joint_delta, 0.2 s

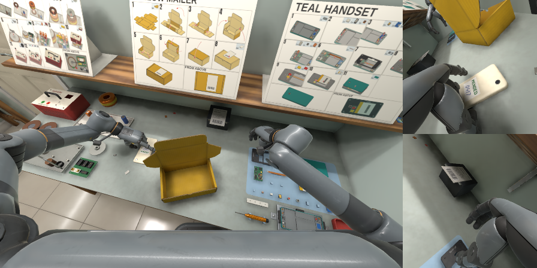R joints -7 53 -25 131 19 -64 39, 464 -240 911, 0 -2 -100, 99 16 -1, 57, tips 17 10 123, 27 84 125, 6 84 125, -16 83 121. L joints 52 62 -98 56 -20 63 52, 509 307 806, -2 -12 -99, 10 99 -12, 47, tips 17 -20 107, 31 -124 114, 6 -44 75, -13 -40 67. Torso joints 725. Base. Head 0 54. Camera 123 0 1469, 58 0 -81, 0 -100 0

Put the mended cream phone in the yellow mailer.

R500500500500500500500499t500500500i500500500m500500500r500500500 L499497500497501500499499t499500500i500500500m500500500r500500500 B500500500
